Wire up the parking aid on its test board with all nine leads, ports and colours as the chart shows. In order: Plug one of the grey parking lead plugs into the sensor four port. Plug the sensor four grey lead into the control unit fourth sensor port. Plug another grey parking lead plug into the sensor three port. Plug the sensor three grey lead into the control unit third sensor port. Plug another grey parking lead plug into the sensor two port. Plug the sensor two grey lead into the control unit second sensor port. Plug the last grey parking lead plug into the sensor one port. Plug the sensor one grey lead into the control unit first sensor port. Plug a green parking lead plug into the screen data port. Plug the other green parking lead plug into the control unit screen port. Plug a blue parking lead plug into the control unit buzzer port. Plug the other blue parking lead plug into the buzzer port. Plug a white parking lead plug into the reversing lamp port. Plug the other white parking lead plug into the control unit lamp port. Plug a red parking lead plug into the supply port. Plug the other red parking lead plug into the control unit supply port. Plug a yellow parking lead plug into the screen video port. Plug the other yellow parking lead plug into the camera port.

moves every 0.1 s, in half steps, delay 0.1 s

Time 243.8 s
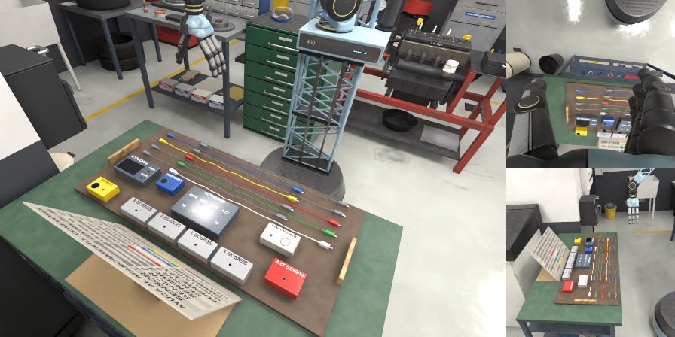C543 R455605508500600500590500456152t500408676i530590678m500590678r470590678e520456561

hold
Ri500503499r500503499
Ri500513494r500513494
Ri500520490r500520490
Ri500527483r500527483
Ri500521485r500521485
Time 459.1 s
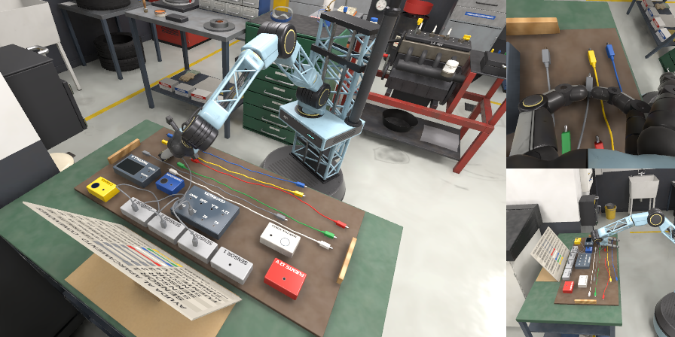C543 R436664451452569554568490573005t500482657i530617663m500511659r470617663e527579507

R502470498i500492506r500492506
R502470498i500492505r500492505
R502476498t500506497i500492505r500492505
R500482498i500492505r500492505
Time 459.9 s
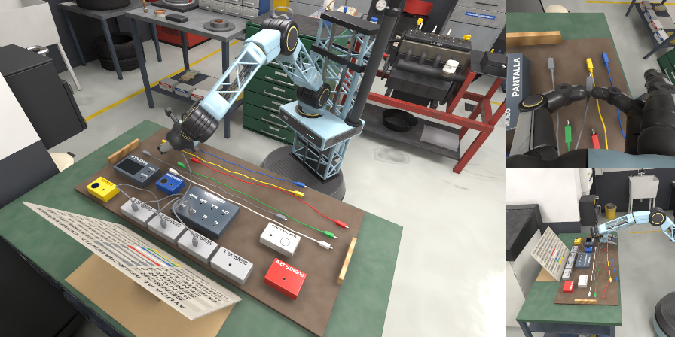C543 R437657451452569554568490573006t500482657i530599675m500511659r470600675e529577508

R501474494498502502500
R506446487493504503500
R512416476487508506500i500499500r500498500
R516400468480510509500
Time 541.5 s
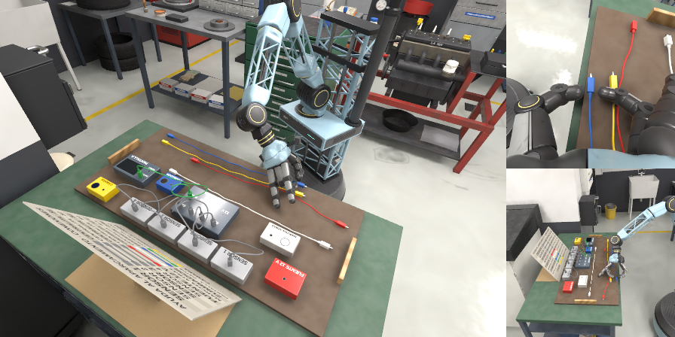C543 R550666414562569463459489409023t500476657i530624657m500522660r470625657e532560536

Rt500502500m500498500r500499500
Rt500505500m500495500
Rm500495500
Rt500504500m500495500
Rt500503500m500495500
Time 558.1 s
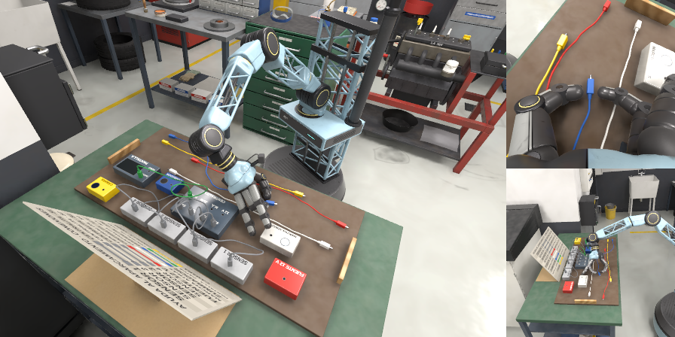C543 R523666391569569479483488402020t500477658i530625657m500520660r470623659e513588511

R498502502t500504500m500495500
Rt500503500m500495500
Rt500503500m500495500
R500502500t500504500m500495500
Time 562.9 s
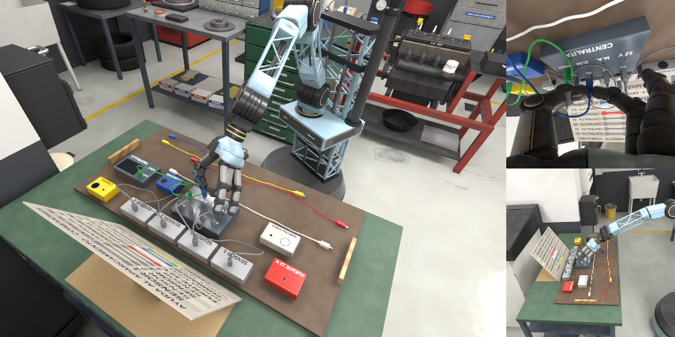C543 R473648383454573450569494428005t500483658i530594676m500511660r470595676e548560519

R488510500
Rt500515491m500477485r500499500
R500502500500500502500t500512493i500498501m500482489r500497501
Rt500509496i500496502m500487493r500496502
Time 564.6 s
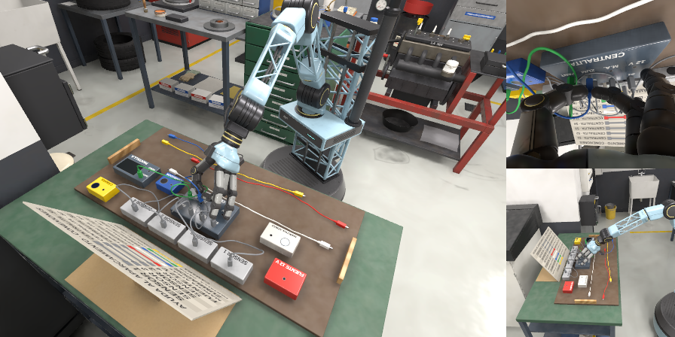C543 R473653385456573448569491428005t500484658i530594676m500511660r470595676e547561519

R512500512
R506498509t500516490m500476484
R503496505t500512493i500498501m500480488r500497501
R496494497t500509495i500496502m500486492r500496502
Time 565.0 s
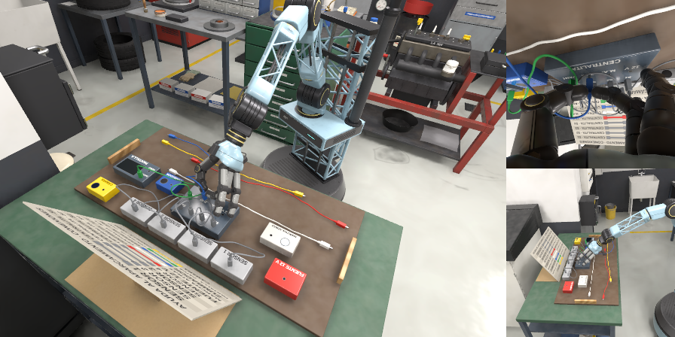C543 R474653386455573449569491428005t500484658i530594677m500511661r470594676e548559521

R493490495i500498501m500487493r500498501
R488492490t500508495i500500499r500501500
R484496485i500502499
R486500485
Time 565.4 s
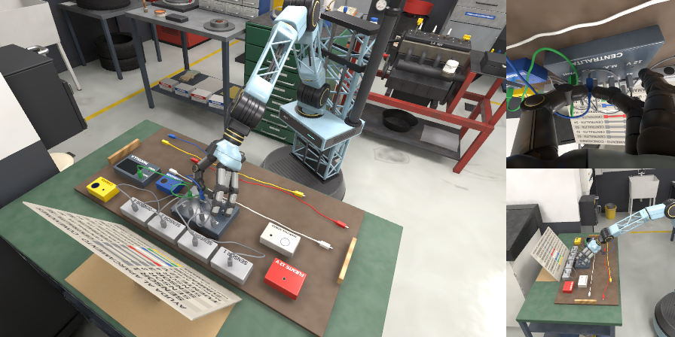C543 R473652385455573449569491428005t500484658i530592677m500512661r470593677e547560520

Rt500510494i500502499m500484491r500501499
Rt500512493m500482489
Rt500513492m500480487
Rt500515491m500477485
Rt500516490m500475483
Rt500517489m500474482
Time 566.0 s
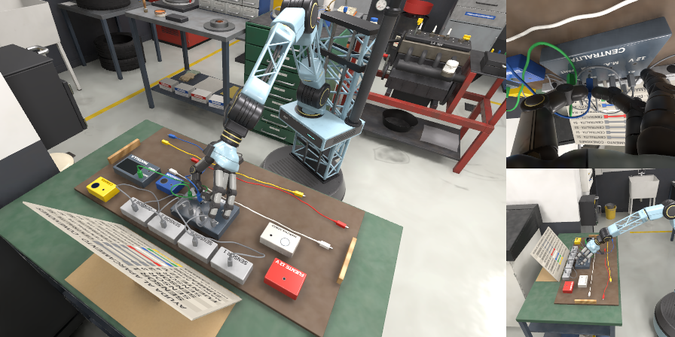C543 R471652383456573449569491428005t500484658i530594676m500511661r470595676e546561519

R500502498
R500506498
R500510498t500516490m500476484
R500512500t500513492i500499501m500480487r500499501
R500510500t500514491m500477485
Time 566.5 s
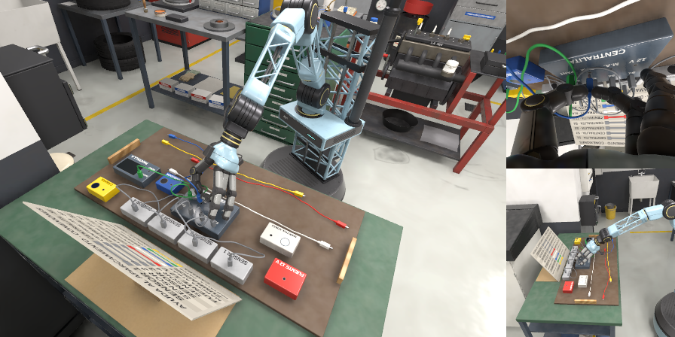C543 R471653383456573448569491428005t500484658i530594676m500512661r470595676e545562518

R500508500t500516490i500500501m500475483
Rt500517489m500474482r500499500
hold
R502504500502498500500i500500499
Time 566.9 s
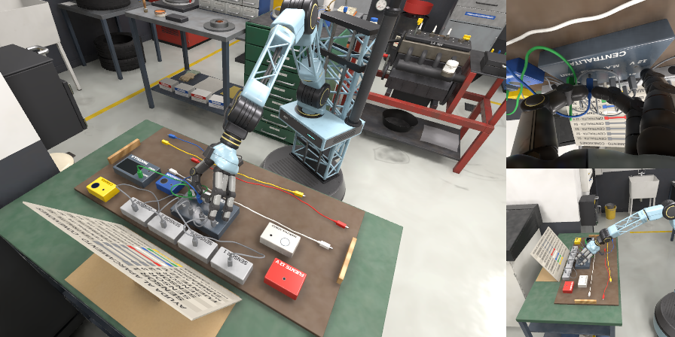C543 R471653383456573448569490428004t500484658i530594677m500511661r470595676e545562518

Ri500501499
hold
R500504500502500500500i500507497r500506498
Ri500515492r500515492
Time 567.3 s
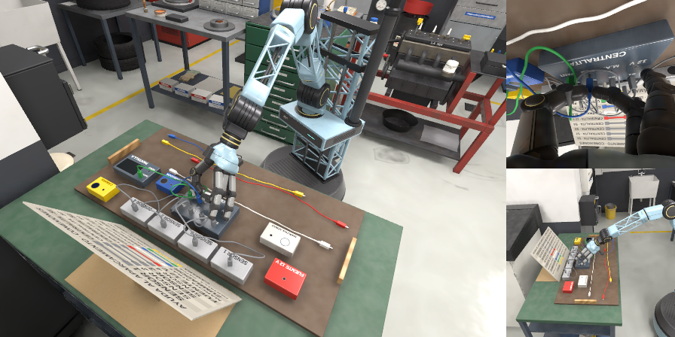C543 R471653383456573448569490428004t500484659i530596676m500511661r470596675e545562519

Ri500515492r500515492
Ri500514491r500514491
Ri500514490r500514490
Ri500513490r500513490
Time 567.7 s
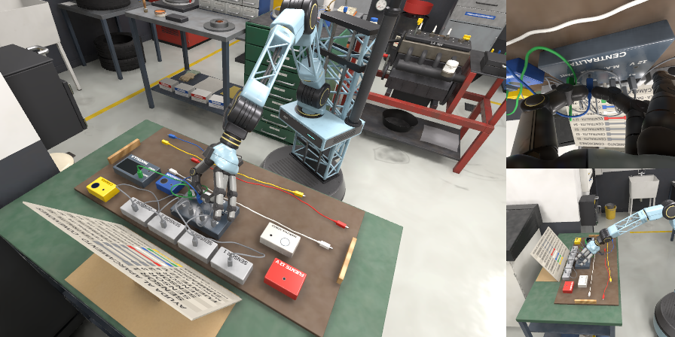C543 R471653383456573448569491428004t500484659i530615665m500511661r470615665e545562518

Ri500511491r500510492
Rr500507494
hold
hold
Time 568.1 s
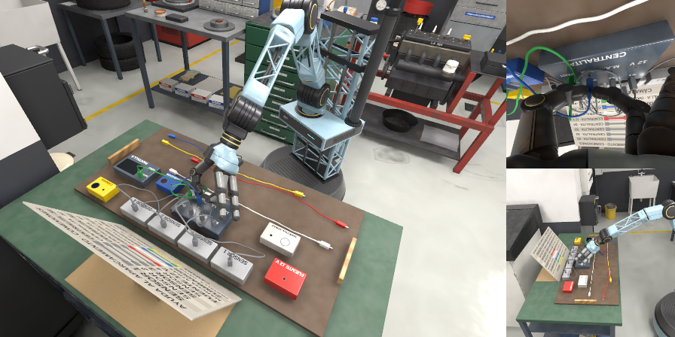C543 R471653383456573448569491428004t500484659i530626656m500511661r470626656e545562518

Rt500504498i500498501m500494497r500498502
R502504500t500510494i500495504m500485491r500493506
Rt500516490i500493506m500477484r500493506
R500506500t500517489i500492506m500474482r500493506
R502512498i500492506r500492506
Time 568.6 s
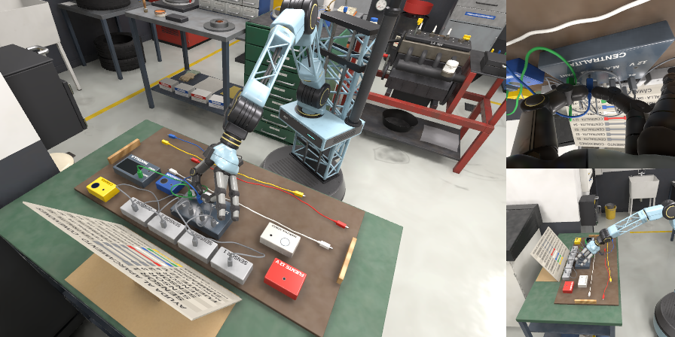C543 R471654383456573448569491428004t500484658i530621660m500511661r470621660e545562518

R502518498i500492506r500492506
R502522498i500492505r500492506
R502524498i500492505r500492505
R503524496i500492505r500492505
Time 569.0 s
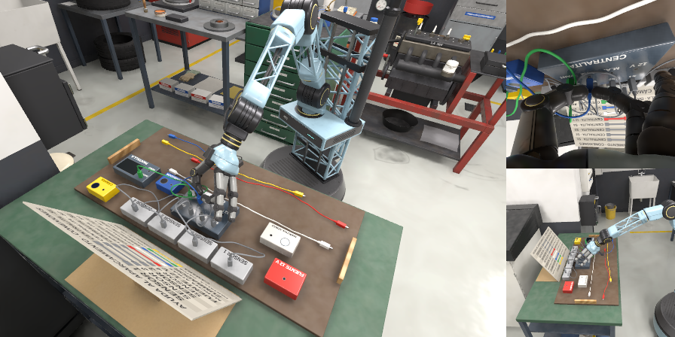C543 R471655383456573448569491428005t500484658i530609668m500512661r470611668e546562518

Ri500492505r500493504
Ri500492505r500493504
hold
Ri500492505r500495502
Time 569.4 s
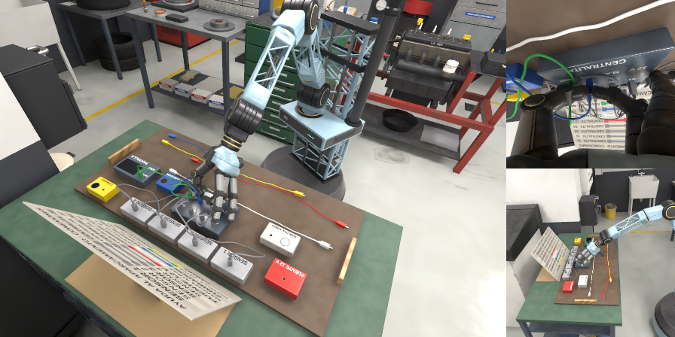C543 R472656383456573448569490428004t500484658i530606671m500512661r470603673e545562517

hold
Ri500494503r500496502
Ri500495503r500495502
R501514496
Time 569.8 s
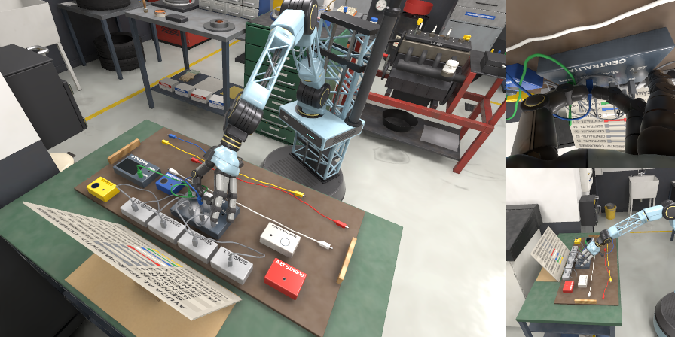C543 R472656383456573448569490428004t500484658i530605671m500512661r470599675e545562518

R502516498
R504516499
R504516499
hold
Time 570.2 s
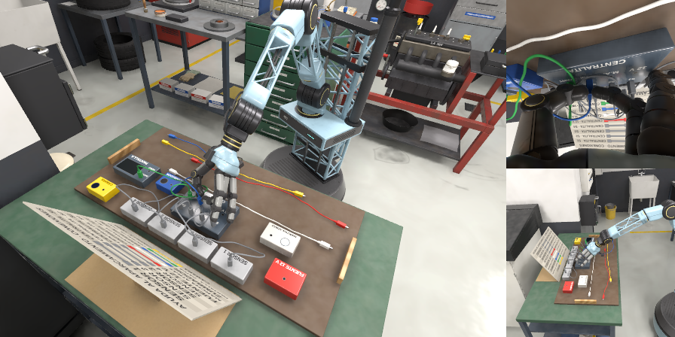C543 R472656383456573447569490428004t500484658i530605671m500512661r470597675e545562518

hold
R502510498t500515491i500498501m500477485r500501500
R502504498t500506496i500507495m500490492r500512494
R502502498t500496499i500510494m500505498r500517490
R504498501t500492500i500515489m500510499r500521486
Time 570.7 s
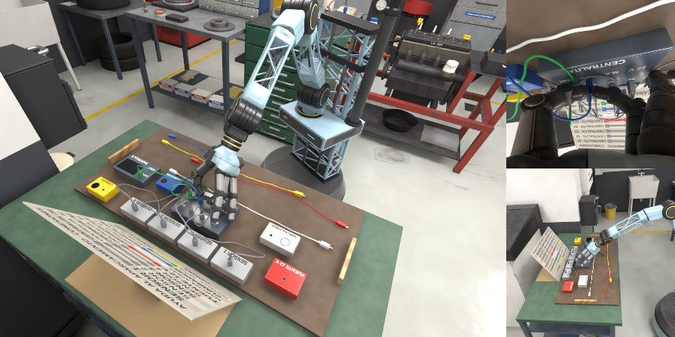C543 R472656383456573448569490428004t500484658i530607670m500512661r470601674e546562518

R510478510t500491500i500513489m500512501r500516489
R518454524i500509492m500508501r500511491
R528426535t500497500m500503501
R529412544504498503500
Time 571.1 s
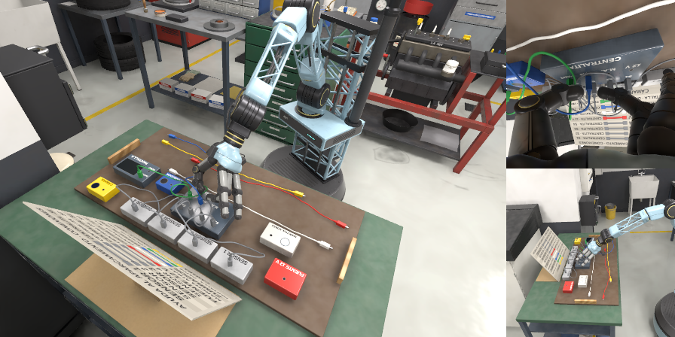C543 R474652385456573448569491428023t500476658i530622659m500522660r470623659e548560521

R506408560514488511500r500504496
R479422575529478519500t500501500m500499500
R459450580540472525500
R458476576545468530500
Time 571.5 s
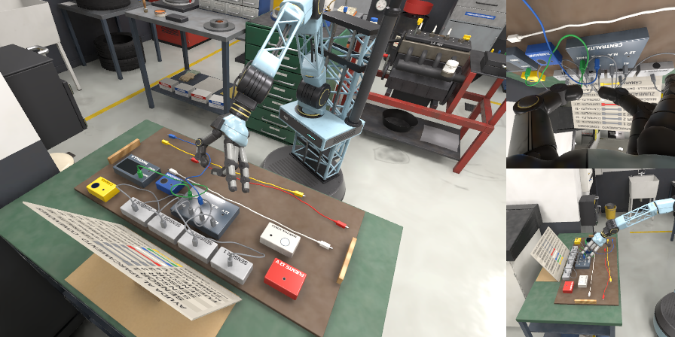C543 R476634397454575452575503434024t500475658i530624657m500523660r470621660e552552533

R455492571548466529500
R455496569548464527500
R456496567550464527500
R458496568550466525500
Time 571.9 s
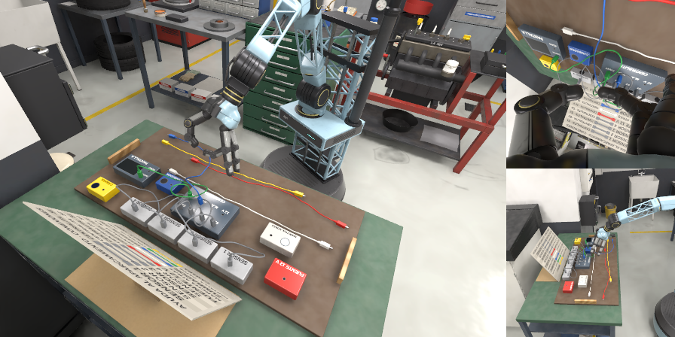C543 R466631414448578466584540465023t500476658i530624657m500522660r470621660e551550540

R460498568551466523500
R458498568551464521500
R460500566551464519500
R458500566552466517500
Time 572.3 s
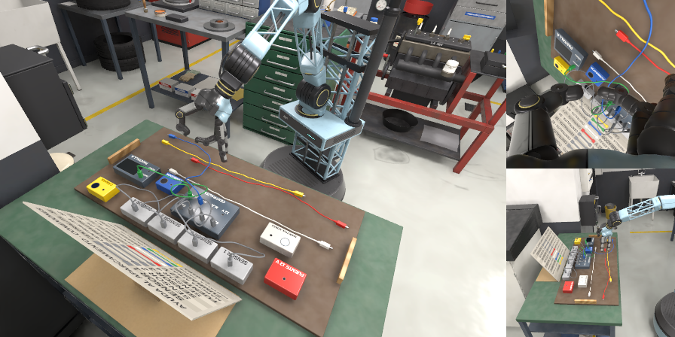C543 R457630428442579480580560505023t500476658i530624657m500522660r470621660e551550542

R458504568554466516500
R458506568554466514500
R458512568555466512500
R457516570555466512500
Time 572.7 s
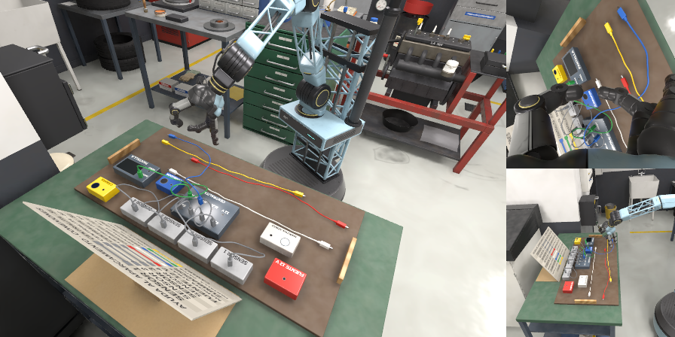C543 R449631442437578494567558547023t500476658i530624657m500522660r470621660e549550544

R455526573555466510500
R454534575556468506500
R452552577556468504500
R452566579552470503500
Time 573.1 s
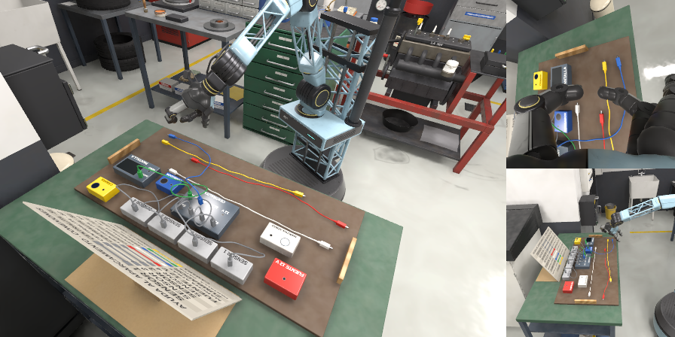C543 R440637458433574508548535580023t500476658i530624657m500522660r470621660e546551545

R459576570540478503500
R468578553528486501500
R480570535516492501500
R488554522508496501500
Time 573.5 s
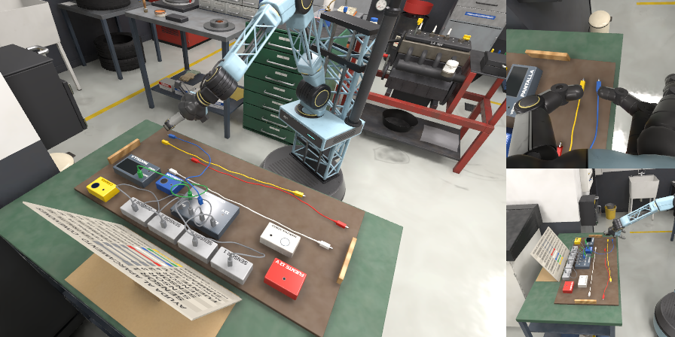C543 R431652471430570516534512593023t500476658i530624657m500522660r470621660e541553543

R496530511
R497512504
hold
hold
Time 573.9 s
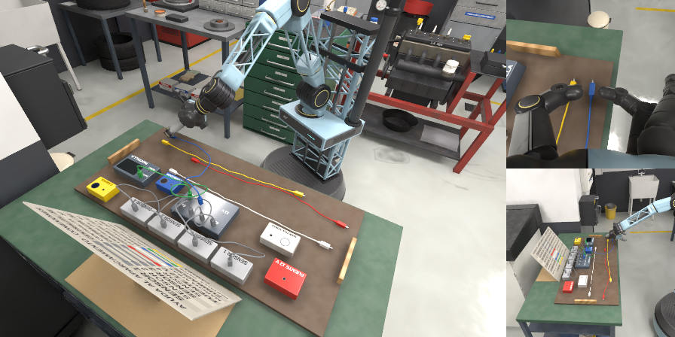C543 R430658473429569517533511594023t500476658i530624657m500522660r470621660e540554543

hold
R498508500500494498500
R496516499500486498500
R496526501500484500500
R498530500500488500500
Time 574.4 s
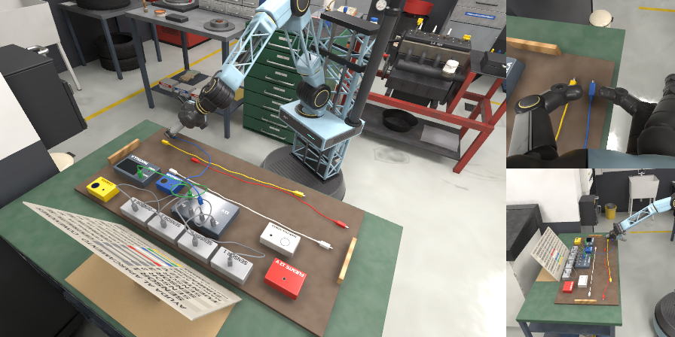C543 R429660473429569513527510596023t500476658i530624657m500522660r470621660e539553544

R498532500500492500500
R498526500
R500514500
R502506500
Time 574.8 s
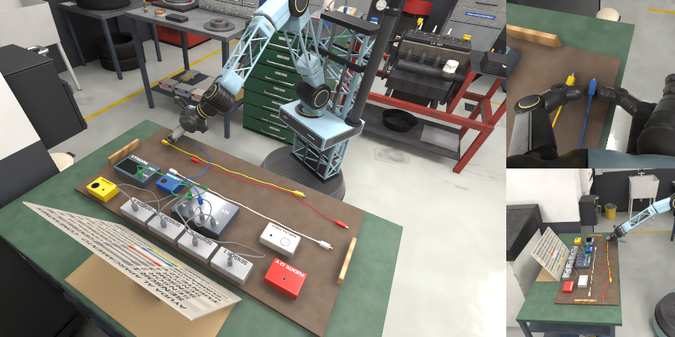C543 R429666473428569510523510597023t500476658i530624657m500522660r470621660e538554543

hold
hold
hold
Rt500503500m500496500r500503497
R500502502t500504500m500495500
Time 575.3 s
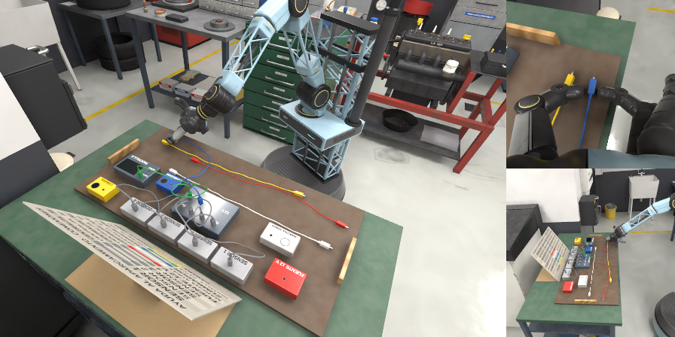C543 R429666473428569510523510597023t500476658i530624657m500522660r470621660e538554543

Rt500504500m500495500
Rt500504500m500495499
Rt500503500m500495499
Rt500503500m500495500
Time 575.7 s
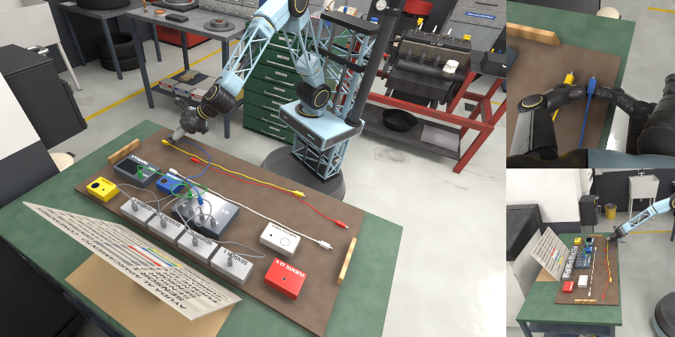C543 R429666473428569510523510597011t500481658i530624657m500515660r470620661e538554543

Rt500504500m500495500
Rt500502499i500500501m500496498
Rt500507495i500496504m500487492r500501499
Rt500512491i500493506m500479485r500497502
